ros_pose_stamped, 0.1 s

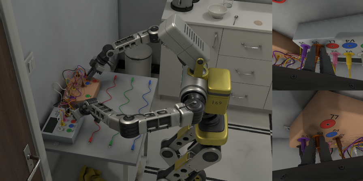R 658 -215 69, 57 29 -77, -45 89 0, 11. L 640 111 70, 54 -35 -77, 54 84 0, 11. Base. Camera 135 1433 1436, 11 -75 -65, -99 -15 1
right_pose: {position: {x: 0.6578, y: -0.2149, z: 0.0692}, orientation: {x: -0.220, y: 0.914, z: 0.079, w: 0.331}}
right_gripper: {position: 0.0105}
left_pose: {position: {x: 0.6396, y: 0.1106, z: 0.0697}, orientation: {x: 0.267, y: 0.902, z: -0.098, w: 0.326}}
left_gripper: {position: 0.0105}
base: {forward: 0.0000, left: 0.0000, turn_left: 0.000}

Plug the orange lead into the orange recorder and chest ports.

right_pose: {position: {x: 0.6577, y: -0.2149, z: 0.0712}, orientation: {x: -0.220, y: 0.914, z: 0.078, w: 0.333}}
right_gripper: {position: 0.0000}
left_pose: {position: {x: 0.6384, y: 0.1106, z: 0.0716}, orientation: {x: 0.266, y: 0.902, z: -0.099, w: 0.326}}
left_gripper: {position: 0.0000}
base: {forward: 0.0000, left: 0.0001, turn_left: 0.000}
